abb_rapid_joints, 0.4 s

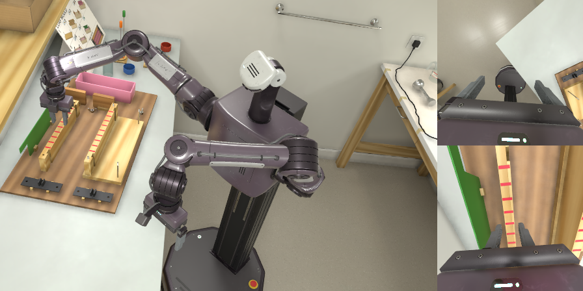R joints -20 115 -14 68 -65 36 42, 358 -682 120, 0 1 -100, -57 82 1, 36. L joints 143 6 -127 80 -74 57 154, 510 52 327, 0 0 -100, 0 -100 0, 110. Torso joints 731. Base. Camera 990 458 1280, -61 -38 -69, -65 74 17
T_ROB_R: MoveAbsJ [-19.9,115.5,-14.5,68.2,-64.6,35.6,42.5], vmax, fine, tool0;
T_ROB_R: g_MoveTo 35.7;
T_ROB_L: MoveAbsJ [143.3,6.0,-127.1,79.8,-74.1,56.7,153.9], vmax, fine, tool0;
T_ROB_L: g_MoveTo 110.0;
Set_torso [730.8];
Set_base [0.0,0.0,0.0];

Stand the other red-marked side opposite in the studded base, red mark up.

T_ROB_R: MoveAbsJ [-20.6,115.4,-14.0,68.2,-64.0,35.1,43.0], vmax, fine, tool0;
T_ROB_L: MoveAbsJ [143.2,5.9,-127.2,79.7,-74.1,56.8,153.8], vmax, fine, tool0;
Set_base [-0.1,-0.1,0.0];
